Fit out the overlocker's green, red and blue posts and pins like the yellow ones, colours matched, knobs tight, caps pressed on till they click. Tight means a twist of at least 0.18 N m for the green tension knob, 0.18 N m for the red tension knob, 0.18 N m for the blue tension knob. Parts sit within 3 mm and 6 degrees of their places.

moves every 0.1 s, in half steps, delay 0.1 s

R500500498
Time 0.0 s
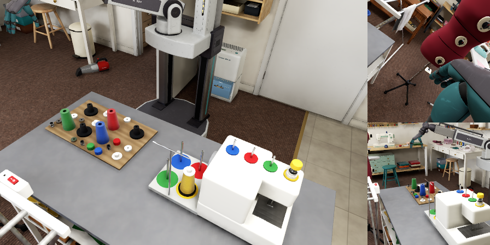C541 R331619532501600500444501417093t515490622i521603619m504605623r487605619l472601598e365575567

R500496498
R500484498e500484500
R498468500e500466500
R498452500e500452500
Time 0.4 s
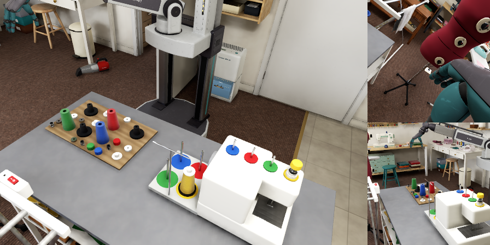C541 R331615532501600500444501417093t515490622i521603619m504605623r487605619l472601598e365571567

R500448500e500448500
R500450498e502450498
R500456498e500456500
R500462498e500462500
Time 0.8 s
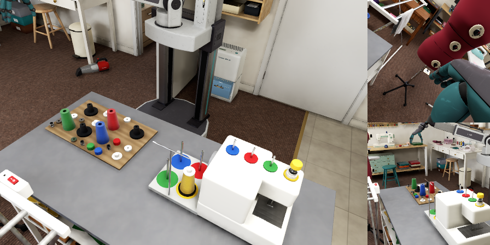C541 R331604532501600500444501417093t515490622i521603619m504605623r487605619l472601598e365561567

R500466500e500466500
R500464498e500462500
R498466498e498464500
R498480498
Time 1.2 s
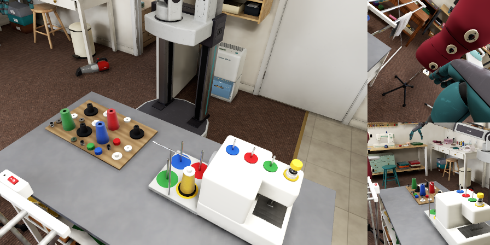C541 R331597532501600500444501417093t515490622i521603619m504605623r487605619l472601598e365555567

hold
hold
hold
hold
hold
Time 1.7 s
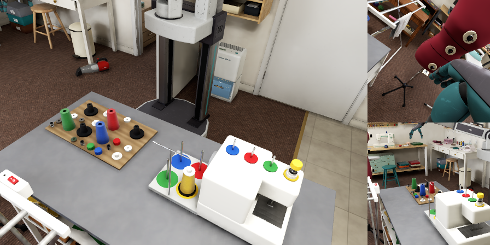C541 R331596532501600500444501417093t515490622i521603619m504605623r487605619l472602598e364553567

B501505500
B502514500
B504525500
B506535500
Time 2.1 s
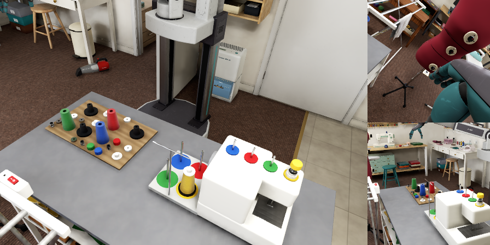C541 R333596530501600500444501417093t515490622i521603619m504605623r487605619l472602598e366553565

B508544499
B509552499
B509559500
B510564500
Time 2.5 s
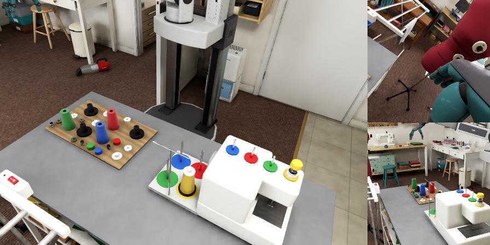C541 R350596514501600500444501417093t515490622i521603619m504605623r487605619l472602598e384553548

B511567499
B512568499
R500500498 B512569499
B511567499
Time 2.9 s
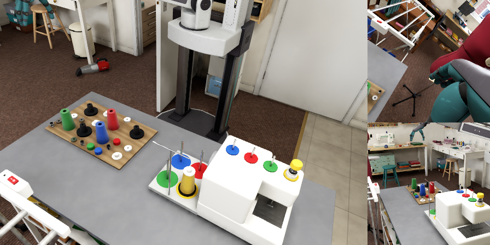C541 R371596494501600500444501417093t515490622i521603619m504605623r487605619l472602598e405553528

B510564499
B509559500
B509553500
B508544500
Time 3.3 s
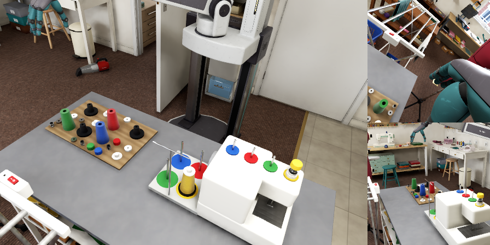C541 R388596478501600500443501418093t515490622i521603619m504605623r487605619l472602598e420553515

B506536499
B504526500
B502516500
hold
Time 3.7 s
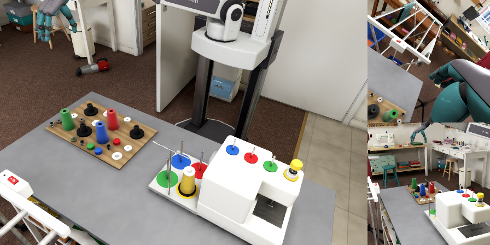C541 R398596468500600500443501418093t515490622i521603619m504605623r487605619l472602598e431553504

hold
hold
hold
hold
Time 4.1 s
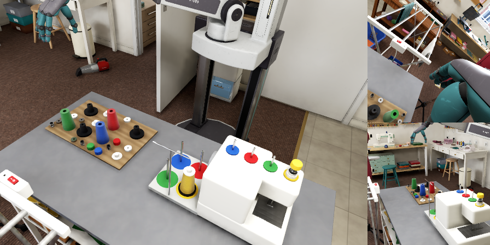C541 R398596468501600500443501418093t515490622i521603619m504605623r487605619l472602598e432553503

hold
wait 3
Ri501500500r500490503l500497501
Ri502500500m501500500r500466500l501481506
Ri502500500m502500500r502439482l505453501
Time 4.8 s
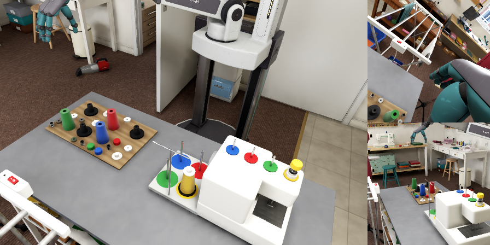C541 R398596468501600500443501418093t515490622i522603619m504605623r487600621l472599599e432553503

Rm502500500r503442465l509439479
Rr505462460l509453470
Rr503486474l507478475
hold
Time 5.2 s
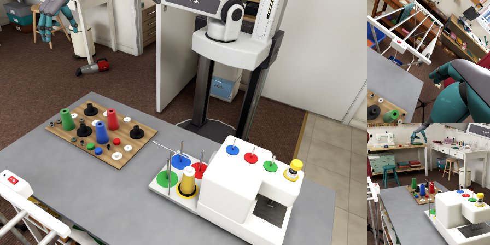C541 R398596468501600500443501418093t515490622i523603619m506605623r491533583l480534578e432553503

Rt500501500m500499500r500499495l502498493
R511516496500498500500t500504500i500497501m500496500
R529536493500494500500t500508500i500493502m500493500
R548558487500490500500t500510500i500491503m500490500
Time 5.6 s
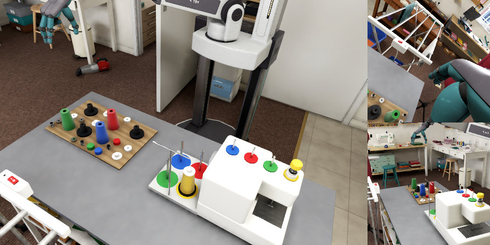C541 R400598468501600500444500417093t515493622i523602620m506603623r491532578l481532572e433553503

R562574485500486500500t500511500i500492502m500489500
R570584483500484500500t500511500i500493502m500489500
R572586483500484500500t500511500i500493501m500489500
R570586483500486500500t500509500i500491501m500489500
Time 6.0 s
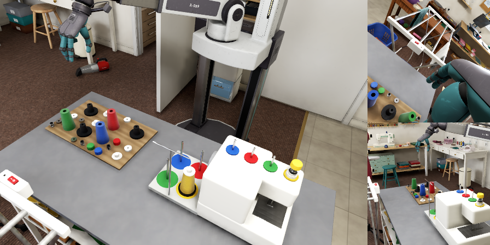C541 R413614465500600500453500412070t515506622i523592622m506589623r491532578l481532571e443566502

R570586481500486500500t500507500i500490501m500495500
R570586483500484498500t500506500i500494500m500495500
R570586483500484498500m500496500
R568584484500486500500t500498500i500499500
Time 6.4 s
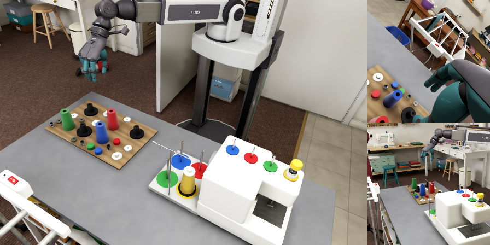C541 R429632462500600500463500407051t515515622i523581623m506581623r491532578l481532571e455582501

R566582484500486500500t500499500i500497500
R564582484500486500500t500501500
R562582485500486500500t500504499i500499500m500497499l501500499
R558580485500488500500t500499500m501500500l501500500
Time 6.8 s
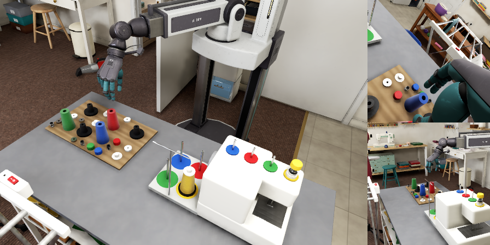C541 R443650458500600500473500404048t515515622i523579623m506578623r491532578l481532571e466596500

R556576486500488498500t500499500
R553576488t500507499i500496500m500497500r500499498l501500499
R547574490t501516497i500492499m499492498r500499496l502499496
R535566492t500499500i500501500m500501500r500500499l501500499
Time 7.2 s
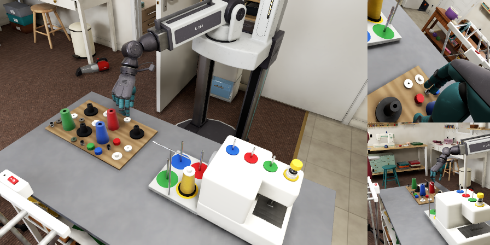C541 R456668455500600500479500402037t515522621i523576623m506574622r491531577l482532569e477613498

R523556494t500496501i500501500m500502501r500500501l500501502
R511536496t499492501i500503500m500505501l500501502
R504514499r500500501l500501502
R500502500t500498500
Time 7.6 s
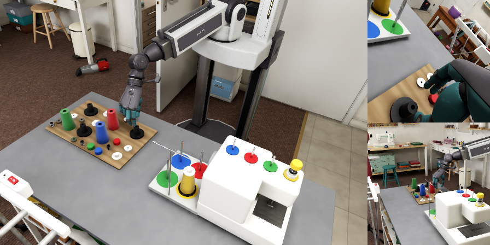C541 R459676455500600500479500402044t515518622i523577623m506577623r491531578l482532570e480619498

Rm500501500
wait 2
R498500498
R496500499
hold
R498500498
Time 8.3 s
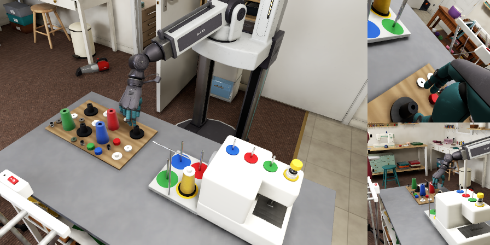C541 R459676455500600500479500402046t515517622i523578623m506578623r491531578l481532571e479619498

hold
hold
R500514500t500502500i500498500m500497500
R500528502t500503500i500499500m500498500r500500499l501500500
R500534502t501513498i500494500m500493499r500499497l501500498
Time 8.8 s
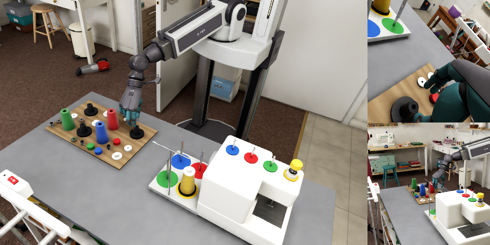C541 R459679455500600500479500402043t515518622i523576623m506576623r491531578l481532571e479622498

R500532502t500502500i500498500m500499500r500500499l501500500
R500530500t500506499i500496500m500496499r500500499l501500500
R500528500t499496501i500501500m500502500r500500501l500500502
R500526500l500500501
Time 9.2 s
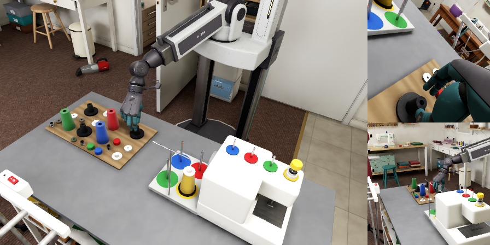C541 R460685455500600500479500402033t515524621i523573623m506573622r491531578l482532570e479626498

R498524500
R498516500
hold
hold
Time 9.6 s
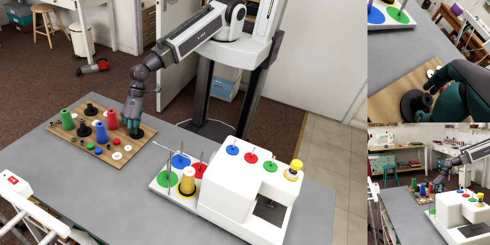C541 R460689455500600500479500402039t515521622i523574623m506575622r491531578l482532570e479630498

hold
Rt500504500i500497500m500498500
Rt500505500i500496500m500496500
Rt500505500
Rt500504500i500496500m500496500
Rt500504500i500496500m500496500
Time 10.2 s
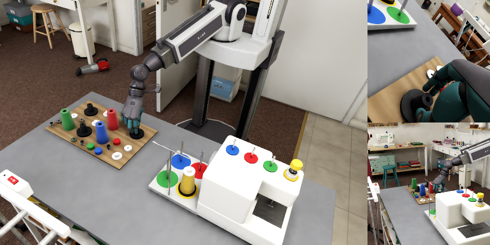C541 R460689455500600500479500402029t515526622i523570623m506571622r491531578l482532570e479630498

Rt500504500i500496500m500496500
Rt500504500i500496500m500496500
Rt500504500i500496500m500496500
Rt500504500i500496500m500496501
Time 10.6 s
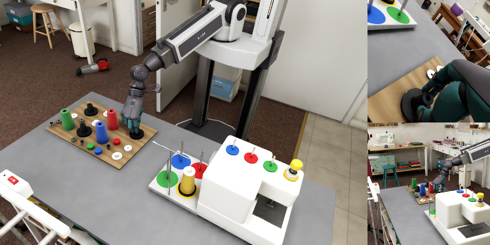C541 R460689455500600500479500402021t515530622i523566623m506566622r491531578l482532570e479630498

Rt500499500i500501500m500496501
Rt500501500i500498500m501500500
Rt501507498i500496499m500499499r500500498l501500499
Rt501511497i500494499m500498498r500499496l502499497
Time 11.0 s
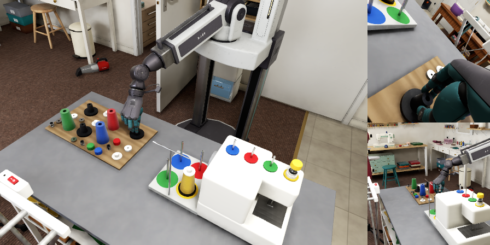C541 R460689455500600500479500402020t515530622i524565623m506564623r491531578l482532570e479630498

Rm500497498l502499496
R498498498t501510497i499494499m500496498r500499496l502499496
R498492498r500499496l502499496
R498486498r500499496l501499496
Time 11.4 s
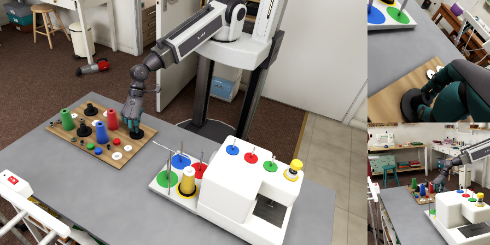C541 R460688455500600500479500402017t515532622i524565623m506564622r492530574l483530565e479629498

R500480500r500499496l501499496
R500478500i499493499r500499496l501500497
R500476498t502510497r500499496l501500497
R498480498r500499496
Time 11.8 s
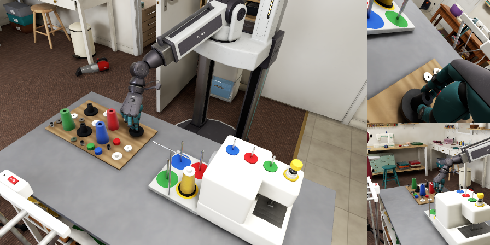C541 R460684455500600500479500402017t515532622i524564623m506564622r492529570l484530561e480626498

Rt502511496r500499496
Rr500500496l500501499
Rt502512496m500496499
Rr500500497l500501499
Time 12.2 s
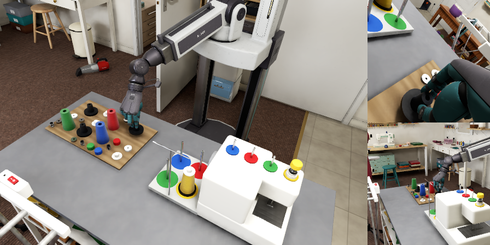C541 R460682455500600500479500402017t515532622i524564623m506563622r492528567l484530558e479624498

R503488495500498500500r500500497
R512466488i499493498
R526446477500498500500t502513496m499495498
R544434462500496498500i498492498r500501498
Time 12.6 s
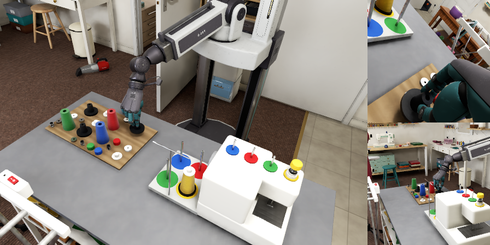C541 R462676453500600500480500402017t515532622i524564623m506563622r492528565l483531557e482619496

R556434449500496498500
R563438444500496498500
R564442440500496498500
R566446439498494498500
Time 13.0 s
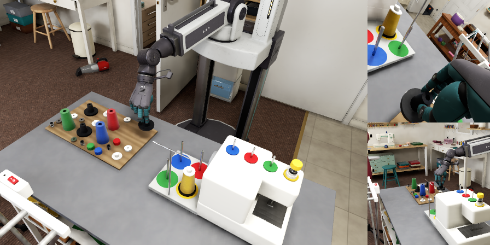C541 R475662441501600500483500401017t515532622i523565623m506563622r492529564l483531557e492608488

R569452441
R569458441498496498500
R567468443500496498500
R567476443500496498500
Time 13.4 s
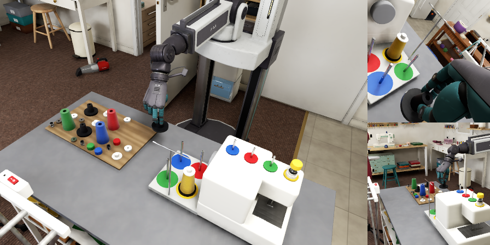C541 R490653429501600500486500401017t515532622i523565623m506563622r492529564l483531557e503601478

R566488447
R562498450
R555506457
R547512465
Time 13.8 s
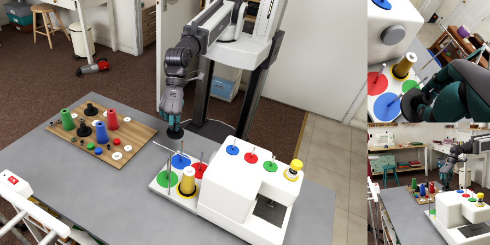C541 R504652419501600500487500401017t515532622i523565623m506563622r492529564l483531557e513600469

R531512478
hold
R500502498
hold
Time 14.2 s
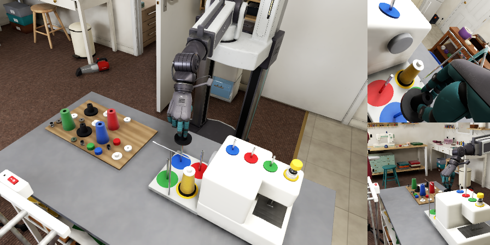C541 R508654416501600500487500401017t515532622i523565623m506563622r492529564l483531557e516601467

Rt501512496m500496499
R498502500
R498508500
R496512503
R496512503
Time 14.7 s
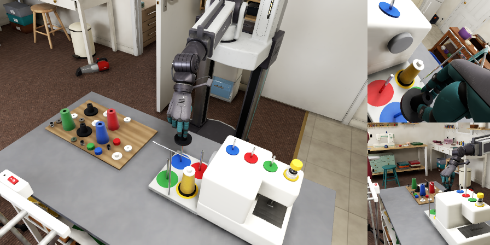C541 R508655416501600500487500401017t515532622i523565623m506563623r492529564l483531557e516603467

R496512503
R498512500
R498512500
R498512500
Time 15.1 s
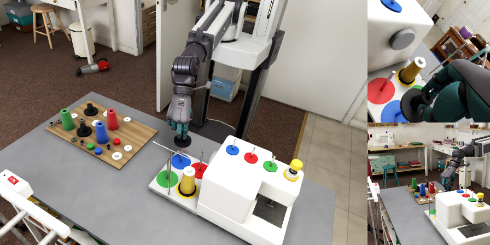C541 R508658416501600500487500401017t515532622i523565623m506563623r492529564l483531557e516605467

R498510500
hold
R498502498
hold
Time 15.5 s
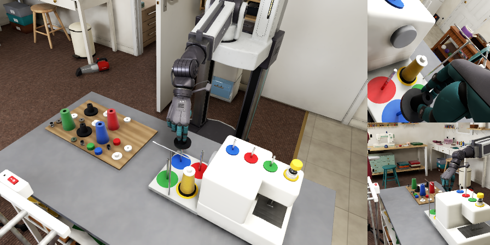C541 R508659416501600500487500401017t515532622i523565623m506563623r492529564l483531557e516606467

hold
R498518500
R498538500
R498546500
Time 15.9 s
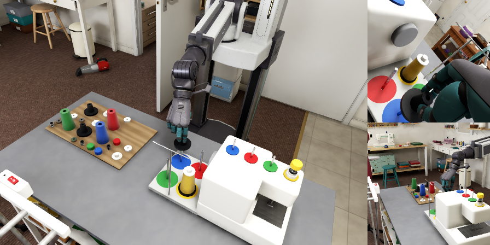C541 R508663416502600500487500401017t515532622i523565623m506563623r492529564l483531557e516609467

R498548500
R498548500
R498548500t500511496
R498548500
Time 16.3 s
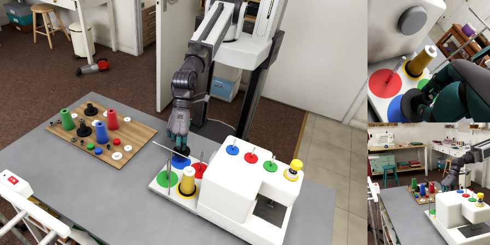C541 R508674416501600500487500401017t515532622i523565623m506563623r492529564l483531557e516617467

R498546500
R498542500
R498536500
R498526500
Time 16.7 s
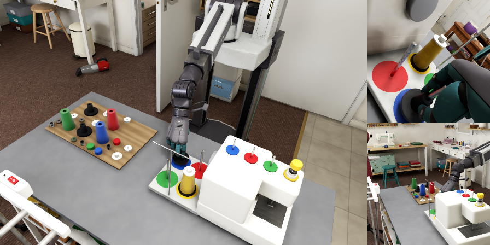C541 R508683416501600500487500401017t514532622i523564623m506563623r492529564l483531557e516625466

R498518500
hold
hold
hold
Rt501509498i499494499m500497499
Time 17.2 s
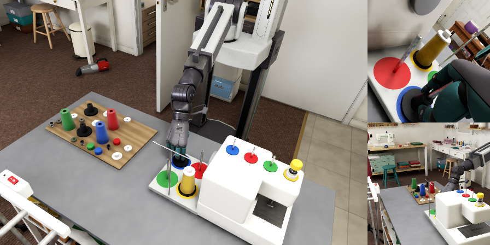C541 R508685416501600499487500401017t514532622i523564623m506563623r492529564l483531557e516627466

Rt500503500i500498500m500499500r500500499
Rt500499500i500501500m500501500r500500499
R498498498r499500500
R498480500i500501500m500501500r499500500
R498456500t500499500i500501500m500501500r500500499
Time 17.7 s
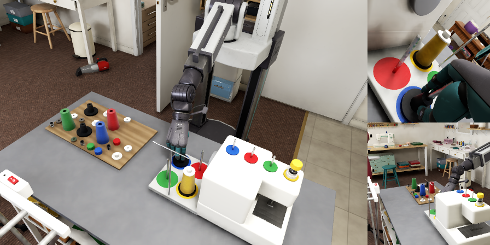C541 R508683416501600500487500401020t514530622i524566623m506564623r492529565l483531557e516625466

R498442500t500497500i500503500m500503500r500500499
R498440498t500493500i500508500m500507500r500501506l500500506
R498442500t501490500i500511500m500510500r499501507l500500505
R496442501t501490500i500511499m500510500r499501505l499501509
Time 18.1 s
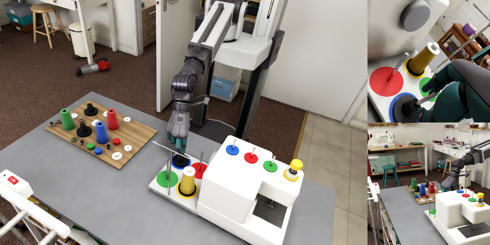C541 R508671416501600500487500401033t514524622i524573624m506571623r492529570l483531561e516615467

R486446499500502500500i500505499r500501503l500501505
R469454499500506500500r500501503
R439466509500514500500r500501503l500501502
R412476522500520500500r499501503l500501502
